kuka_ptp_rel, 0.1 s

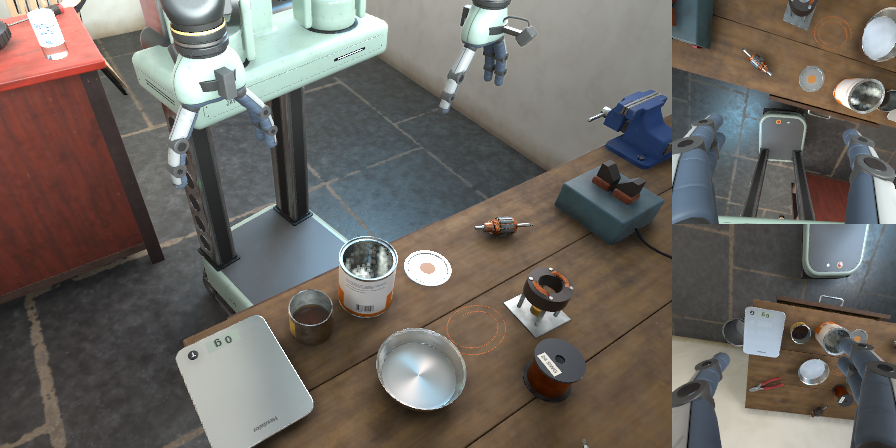R joints 29 114 152 1 -113 -121, 509 -425 390, 1 1 -100, -3 100 1, 121, tips 0 -70 146, 12 68 147, -12 68 147. L joints -15 109 169 0 -109 107, 587 25 355, 0 0 -100, 3 -100 0, 126, tips 0 75 145, 12 -74 147, -12 -74 147. Torso joints 715. Camera 998 -672 776, -53 49 -70, 67 74 1

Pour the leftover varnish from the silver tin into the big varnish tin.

R: PTP_REL {A1 -0.22, A2 -2.12, A3 -8.8, A4 1.33, A5 2.91, A6 -2.13}
R: GRIP(109.8)
R: SET_thumb({thumb_x 0.0, thumb_y 7.9, thumb_z 1.9})
R: SET_index({index_x 0.0, index_y -7.2, index_z 2.2})
R: SET_middle({middle_x 0.0, middle_y -7.2, middle_z 2.2})
L: PTP_REL {A1 1.98, A2 0.03, A3 -1.1, A4 0.01, A5 -0.04, A6 -0.03}
